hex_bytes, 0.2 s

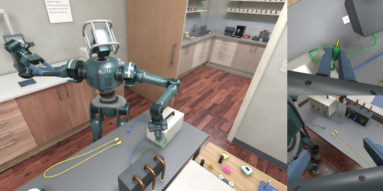R -555 376 863, 77 62 -12, 3 -22 -97, 110. L 109 742 701, 11 99 -10, -98 9 -17, 14. Base. Camera 899, 1 53 85, 100 -2 0

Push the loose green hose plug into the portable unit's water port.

8008008008008008000006BC94B7188197B269AFF5800800800
